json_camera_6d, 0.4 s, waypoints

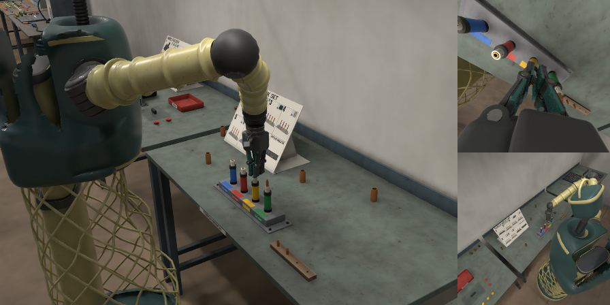R 98 62 1734, 5 90 43, 75 25 -62, 9. Base. Camera 957, -5 -90 -43
{"arm": {"position": [0.098, 0.062, 1.734], "rotation": [0.662, -0.352, 0.661, 0.747, 0.247, -0.617], "gripper": 0.009}, "base": [0.000, 0.000, 0.000]}

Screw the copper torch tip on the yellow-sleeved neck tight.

{"arm": {"position": [0.099, 0.062, 1.733], "rotation": [0.711, -0.335, 0.618, 0.701, 0.271, -0.660], "gripper": 0.000}, "base": [0.000, 0.000, 0.000]}
